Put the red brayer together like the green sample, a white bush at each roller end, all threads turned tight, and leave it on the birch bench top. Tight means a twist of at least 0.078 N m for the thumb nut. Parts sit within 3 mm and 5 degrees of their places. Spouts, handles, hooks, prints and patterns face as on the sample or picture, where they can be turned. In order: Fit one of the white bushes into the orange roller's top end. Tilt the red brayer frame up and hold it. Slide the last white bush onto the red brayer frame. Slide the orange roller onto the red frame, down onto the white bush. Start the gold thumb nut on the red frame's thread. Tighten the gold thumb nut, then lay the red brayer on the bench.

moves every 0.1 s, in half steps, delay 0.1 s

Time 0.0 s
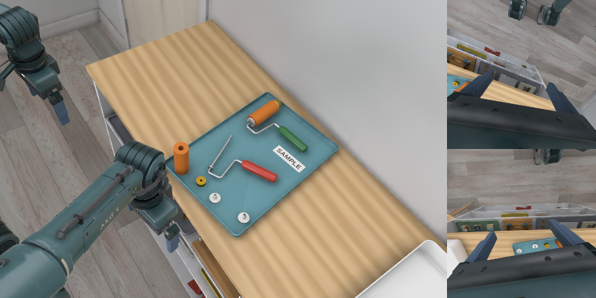C554 R477684334499600500428499570110e443608270 L412677403500600500429500570110e350632444

hold
B501499500
B503496501
B507491502
B510486502
B513482502
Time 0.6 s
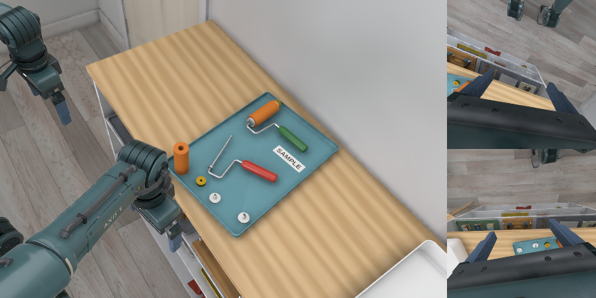C554 R478683334499600500428499569110e445608270 L413676403500600500429500570110e352632444

B516479503
B519475504
B521471505
B524469506
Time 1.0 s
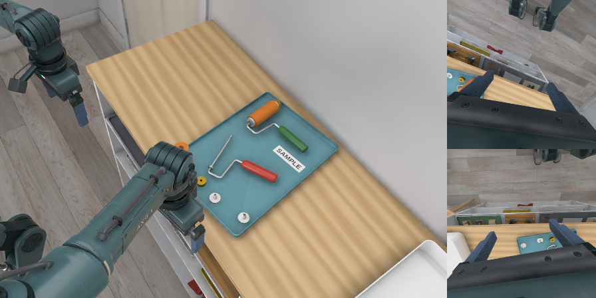C554 R489683334499600500427499569110e457608270 L424677402500600500428500570110e362632443

B526467506
B527465506
B527463506
B528462506
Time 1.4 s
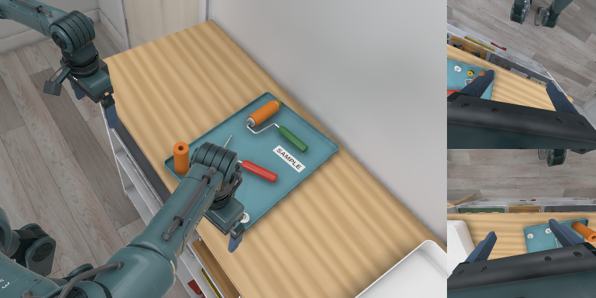C554 R507684335499600500426499568110e475608270 L440677402500600500427500568110e377632441

B529461506
B529461506
B528462506
B527464506
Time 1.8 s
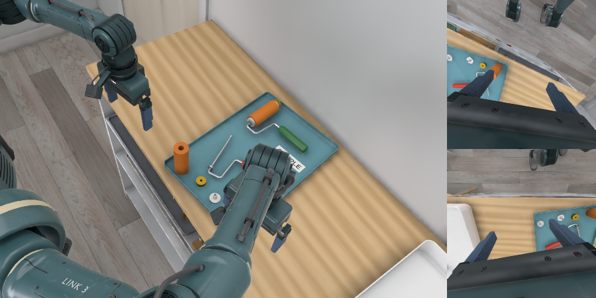C554 R528684335499600500425499566110e497608270 L460677401500600500426500567110e396632439

B526466506
B525468505
B523470505
B520473505
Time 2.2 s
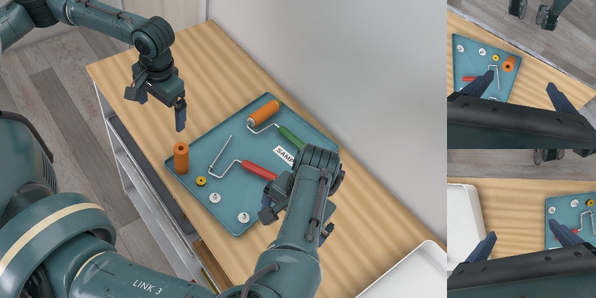C554 R546684336499600500424499565110e517608270 L477677401500600500425500566110e413632438

B517477504
B514481503
B512485502
B509489502
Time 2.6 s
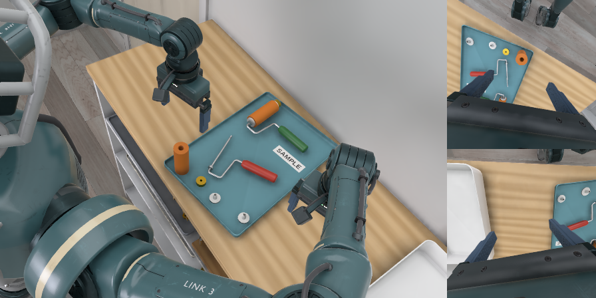C554 R559684337499600500423499564110e530608271 L489677401500600500424500565110e424632437

B505493501
hold
hold
hold
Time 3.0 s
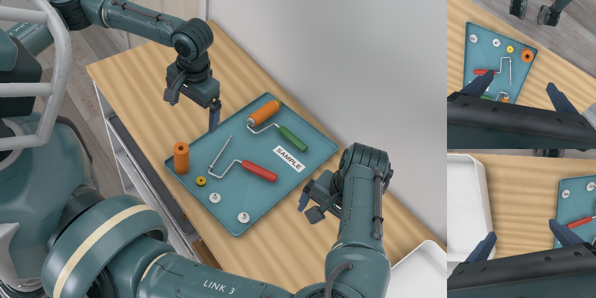C554 R563684337499600500423499564110e535608271 L493677401499600500424500565110e428632437

hold
hold
hold
hold
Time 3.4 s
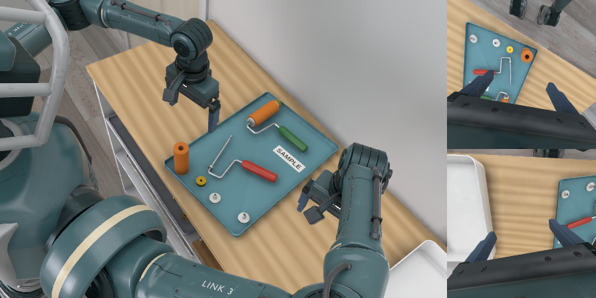C554 R563684337499600500423499564110e534608271 L493677401500600500424500565110e428632437

R491508495501506501460
R481518488503514505460
R462532477506528508460
R447544466509540511460
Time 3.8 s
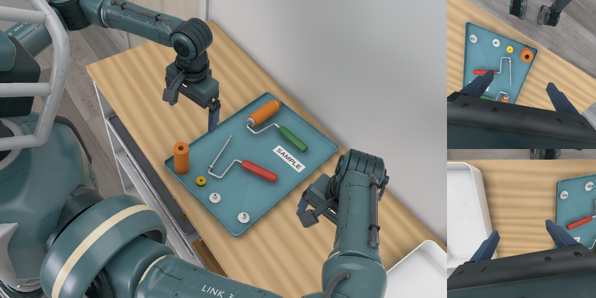C554 R560686336497600502428497569092e534609269 L493677401500600500424500565110e428632437

R432554459511548515460e476540433
R425560458510552519460e468514445
R422562458508554521460e462484461
R424562456505556521464e463468475
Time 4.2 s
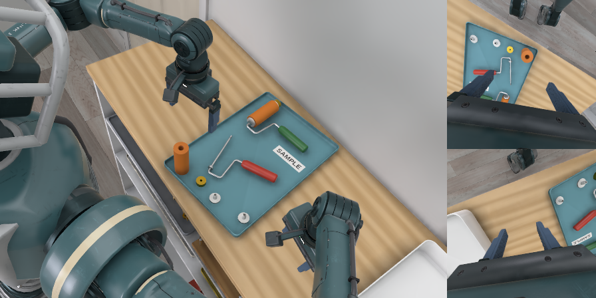C554 R545698327488599512458484589056e530616256 L493677401500600500424500565110e428632437

R428560460504556522500e472474486
R436556475504554525500e488486495
R450544511503552527500
R464532546502552528500
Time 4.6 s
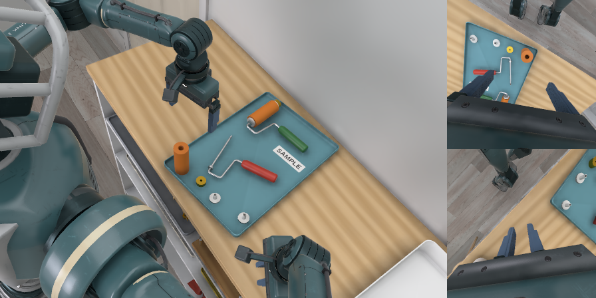C554 R531710321478595522500477597025e524611253 L493676401500600500424500565110e428632437

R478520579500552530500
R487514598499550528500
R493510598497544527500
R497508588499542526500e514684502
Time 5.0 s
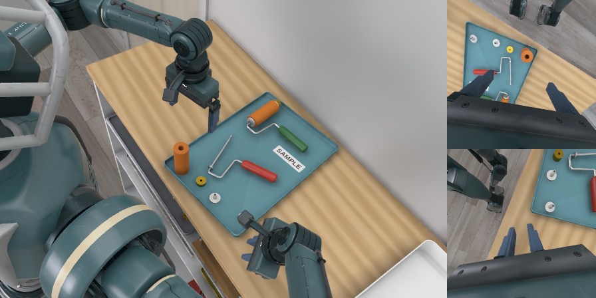C554 R526714339468589532540482590025e532626255 L493677401500600500424500565110e428632437

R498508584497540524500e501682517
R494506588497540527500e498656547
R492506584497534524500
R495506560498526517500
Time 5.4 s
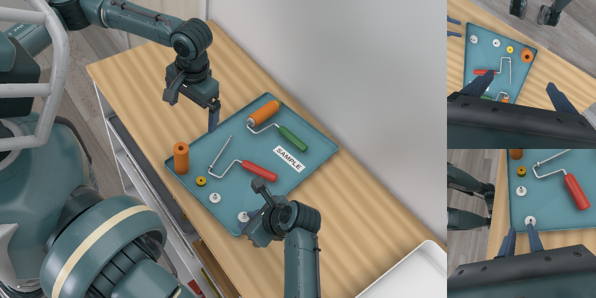C554 R525715357462583540566495575025e534663259 L493676401500600500424500565110e428632437

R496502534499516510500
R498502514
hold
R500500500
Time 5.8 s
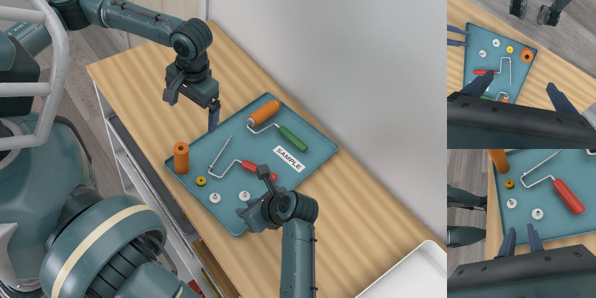C554 R525716363460581543573500568025e534673266 L493677401500600500424500565110e428632437

hold
R500498500502498494500
R503498503507494480500
R507498507516490461500
